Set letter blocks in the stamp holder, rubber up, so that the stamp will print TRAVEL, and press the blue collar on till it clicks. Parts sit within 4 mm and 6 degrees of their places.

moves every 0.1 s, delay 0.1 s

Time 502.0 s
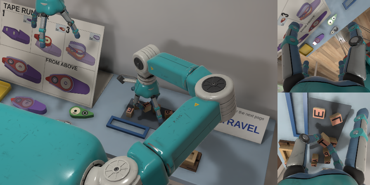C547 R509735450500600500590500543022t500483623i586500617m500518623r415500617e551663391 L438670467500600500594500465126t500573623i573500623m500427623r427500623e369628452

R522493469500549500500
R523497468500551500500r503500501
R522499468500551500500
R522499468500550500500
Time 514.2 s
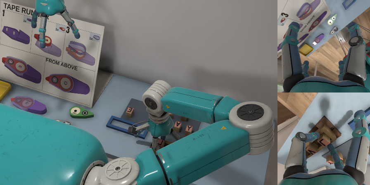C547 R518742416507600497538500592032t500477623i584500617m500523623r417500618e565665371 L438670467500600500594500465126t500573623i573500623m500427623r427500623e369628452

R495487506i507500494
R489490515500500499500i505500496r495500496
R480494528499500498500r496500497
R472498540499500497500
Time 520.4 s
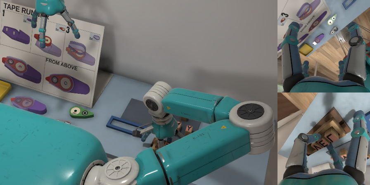C547 R524743413516598493537500593022t500482623i582500619m500518623r418500619e565665371 L438670467500600500594500465126t500573623i573500623m500427623r427500623e368628452

hold
R499499500t500502499m500497499
R499500500t500499500m500499500
R500499499t500498500m500502500
Rt500497500m500503500
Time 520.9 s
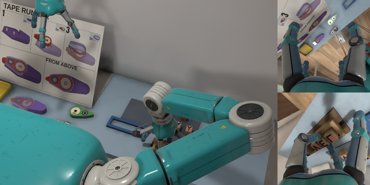C547 R523743413516598493537500593023t500482623i582500619m500518623r418500619e564665371 L438670467500600500594500465126t500573623i573500623m500427623r427500623e368628452

R500497499t500497500m500504500
Rt500497500
R499497500i507500496m500503500r493500496
R500495499t500498500i510500493r490500493
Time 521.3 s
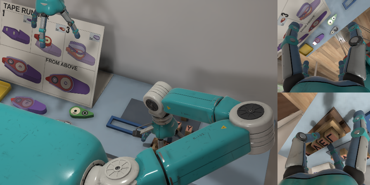C547 R524743413516598493537500593031t500478623i582500619m500522623r418500619e565664371 L438670467500600500594500465126t500573623i573500623m500427623r427500623e369628452

R500490499i509500493
R500486500i507500494
R502487506i507500494
R505491513r496500497
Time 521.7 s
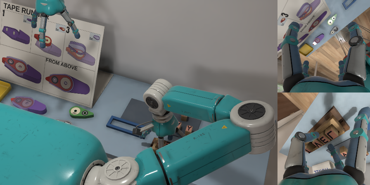C547 R524739414516598493537500593034t500476623i590500614m500524623r411500615e565662370 L438670467500600500594500465126t500573623i573500623m500427623r427500623e369628452

R510496524i506500495
R515498533i503500497r496500496
R517499538i503500497r497500497
R516499537i501500499r497500497e491503518
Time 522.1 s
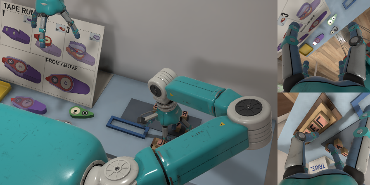C547 R529738426516598493537501593034t500476623i595500610m500524623r408500613e562664375 L438670467500600500594500465126t500573623i573500623m500427623r427500623e368628452

R512503528e492503515
R508507517
R504505507
hold
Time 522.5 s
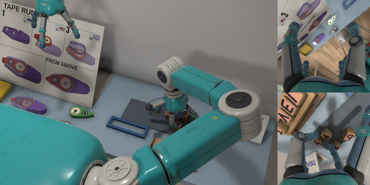C547 R533740436516598493537501593034t500476623i596500608m500524623r409500613e560665380 L438670467500600500594500465126t500573623i573500623m500427623r427500623e369628452

R499499499
hold
hold
hold
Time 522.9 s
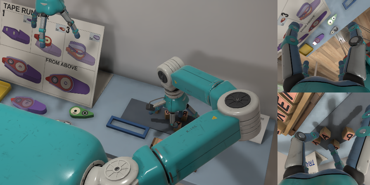C547 R534740437516598493537500593034t500476623i596500609m500524623r409500613e560665380 L438670467500600500594500465126t500573623i573500623m500427623r427500623e369628452

R500503499
R499508500
R499511500
R500511500501500500500
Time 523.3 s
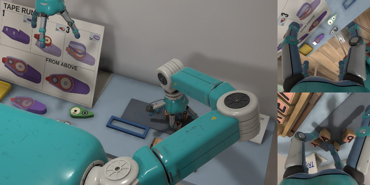C547 R534744437516598493537500593034t500476623i596500609m500524623r409500613e559667381 L438670467500600500594500465126t500573623i573500623m500427623r427500623e369628452

R500508499
R500505499
R500502499
hold
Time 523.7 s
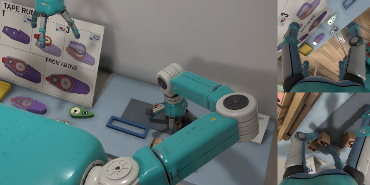C547 R534747437516599494537500593034t500476623i596500609m500524623r409500613e559669381 L438670467500600500594500465126t500573623i573500623m500427623r427500623e369628452

hold
Rt500504500m500496500r494500495
Rm500495500
Rt500504500m500495500
Rt500504500m500495500
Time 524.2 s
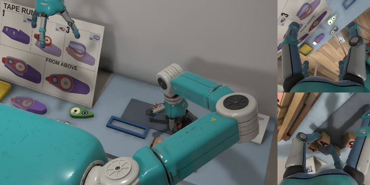C547 R534747437516599494537500593027t500480623i596500609m500521623r405500610e559669381 L438670467500600500594500465126t500573623i573500623m500427623r427500623e369628452

Rt500502499i499500501m500496498r500500499
Rt500505498i496500503m500492497r503500502
Ri495500504r505500504
Rt500505498i495500504r505500504
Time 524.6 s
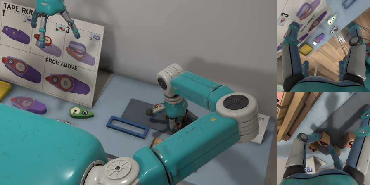C547 R534747437516599494537500593023t500481623i594500610m500517623r406500610e559669381 L438670467500600500594500465126t500573623i573500623m500427623r427500623e369628452

R499496499500501500500t500505498i495500504r505500504
R500489497500508500500i495500504r505500504
R500480494500517500500i494500504r506500504
R501472490500531500500
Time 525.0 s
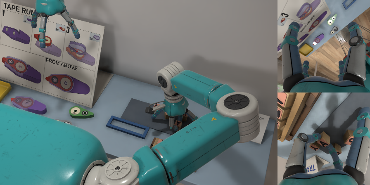C547 R534744436515599492545500589022t500482623i588500615m500517623r411500615e560668381 L438670467500600500594500465126t500573623i573500623m500427623r427500623e369628452

R501470486500544500500i496500503r505500503
R501480483500552500500i496500502r505500503e505488488
R501492482500555500500
R501497483500556500500i499500500
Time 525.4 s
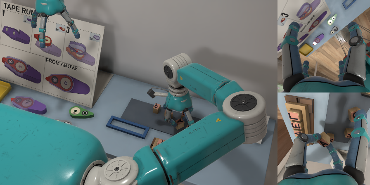C547 R534734430508599485591500542022t500482623i583500618m500517623r417500618e561663376 L438670467500600500594500465126t500573623i573500623m500427623r427500623e369628452

R502499482500556500500i499500501
R502499482500556500500
R501499482500555500500e509494475
R501499481500555500500e508492473
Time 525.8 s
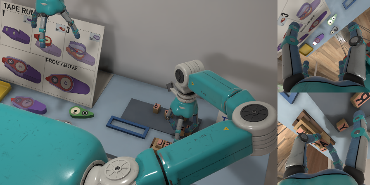C547 R535735422493598484592500461022t500482623i582500619m500517623r419500619e565662368 L438670467500600500594500465126t500573623i573500623m500427623r427500623e369628452

R502498481500556500500i500500499
R502499481500556500500
R501498481500556500500
R501498482500555500500i500500501
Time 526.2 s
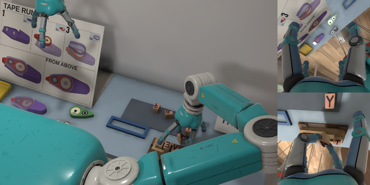C547 R535734414483599496522500403022t500482623i581500619m500517623r419500619e569659352 L438670467500600500594500465126t500573623i573500623m500427623r427500623e369628452

R500499484500550500500
R500499487500538500500
R500498491500524500500i502500499e499494489
R500498496500512500500i504500497
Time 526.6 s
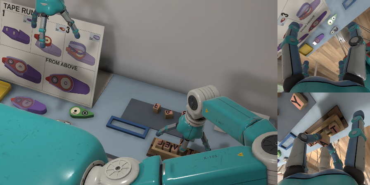C547 R535734409484599505469500405022t500482623i582500620m500517623r419500619e570657344 L438670467500600500594500465126t500573623i573500623m500427623r427500623e369628452

Ri505500496
hold
R500499499
hold
R500502500500500501500
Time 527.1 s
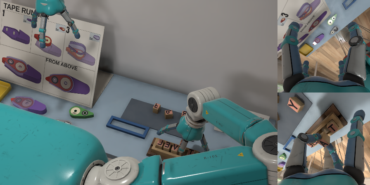C547 R535734409484599506463500407022t500482623i583500619m500517623r419500619e570656342 L438670467500600500594500465126t500573623i573500623m500427623r427500623e369628452

R501505500499499501500
R501508500
R500509499
R500508499
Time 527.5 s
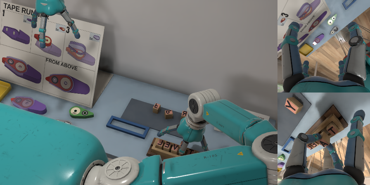C547 R536738409483598505464498407022t500482623i583500619m500517623r419500619e570658344 L438670467500600500594500465126t500573623i573500623m500427623r427500623e369628452

R500507499
R500507500
R499506500
R496504500
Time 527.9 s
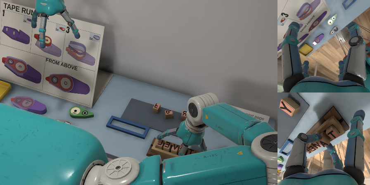C547 R536741409483598505464499407022t500482622i583500619m500518623r419500619e570659345 L438670467500600500594500465126t500573623i573500623m500427623r427500623e368628452

R493503502
R491501503
R491499503
R494499501
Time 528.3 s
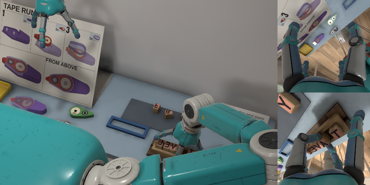C547 R532743410483598505464499407022t500482622i583500619m500518623r419500619e570660348 L438670467500600500594500465126t500573623i573500623m500427623r427500623e369628452

R498500500
hold
R500500499
hold
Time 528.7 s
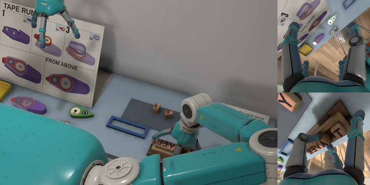C547 R532743410483598505464499407022t500482622i583500619m500518623r419500619e570660348 L438670467500600500594500465126t500573623i573500623m500427623r427500623e369628452

hold
Rt500503499i504500498m500495498
R500499500t500501499i501500499m500498499
Rt500499500i499500500m500501500
R500498499t500498500i498500501m500502500
